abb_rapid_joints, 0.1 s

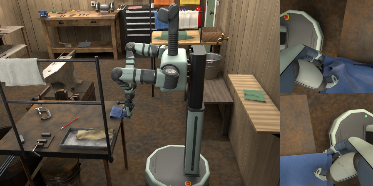R joints 100 13 43 115 39 17 151, 410 -72 734, 63 40 -67, -57 -35 -74, 16, tips 13 24 104, 18 53 105, 3 53 105, -11 53 102. L joints 98 4 47 111 44 16 160, 408 26 734, 65 -37 -67, 57 -34 74, 19, tips 13 -24 104, 17 -55 105, 3 -56 105, -11 -54 102. Torso joints 694. Base. Camera 61 1487 1724, 13 -87 -47, -99 -12 -4
T_ROB_R: MoveAbsJ [100.3,13.0,42.8,115.0,39.0,17.3,151.4], vmax, fine, tool0;
T_ROB_R: g_MoveTo 16.4;
T_ROB_R: Set_thumb [12.8,24.2,104.3];
T_ROB_R: Set_index [17.6,53.1,105.3];
T_ROB_R: Set_middle [3.3,53.2,105.1];
T_ROB_R: Set_ring [-10.7,53.4,102.3];
T_ROB_L: MoveAbsJ [98.3,4.0,47.3,110.5,44.4,16.5,160.3], vmax, fine, tool0;
T_ROB_L: g_MoveTo 19.0;
T_ROB_L: Set_thumb [12.9,-23.6,104.2];
T_ROB_L: Set_index [17.3,-54.6,105.4];
T_ROB_L: Set_middle [3.5,-55.8,105.2];
T_ROB_L: Set_ring [-10.6,-53.9,102.5];
Set_torso [693.5];
Set_base [0.0,0.0,0.0];

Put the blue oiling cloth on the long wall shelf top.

T_ROB_R: MoveAbsJ [100.3,12.4,42.8,114.4,39.8,16.2,151.8], vmax, fine, tool0;
T_ROB_R: g_MoveTo 9.1;
T_ROB_R: Set_thumb [12.8,28.1,104.3];
T_ROB_R: Set_index [17.6,48.7,105.3];
T_ROB_R: Set_middle [3.3,48.7,105.1];
T_ROB_R: Set_ring [-10.7,50.4,102.3];
T_ROB_L: MoveAbsJ [98.3,4.0,47.4,110.1,44.5,15.3,160.0], vmax, fine, tool0;
T_ROB_L: g_MoveTo 11.5;
T_ROB_L: Set_thumb [12.9,-27.0,104.2];
T_ROB_L: Set_index [17.3,-49.7,105.4];
T_ROB_L: Set_middle [3.4,-50.9,105.2];
T_ROB_L: Set_ring [-10.6,-49.6,102.5];
Set_base [0.0,-0.1,0.0];
